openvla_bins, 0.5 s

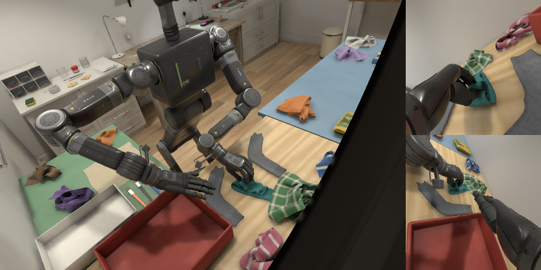R -63 206 808, 22 74 63, 97 -21 -10, 28, tips 56 104 74, 26 141 100, 4 153 102, -17 145 97, -40 123 85. L 170 190 961, 50 79 37, -67 8 74, 7, tips 16 -40 121, 21 -61 124, 4 -64 124, -13 -62 122, -27 -64 109. Base. Camera 1619, -17 -75 -64

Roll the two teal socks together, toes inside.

128 128 128 128 128 128 75 128 128 128 128 128 128 128 128 128 128 128 128 128 128 128 130 127 125 157 95 159 31 127 135 130 128 125 129 128 128 129 128 128 128 128 127 128 128 128 128
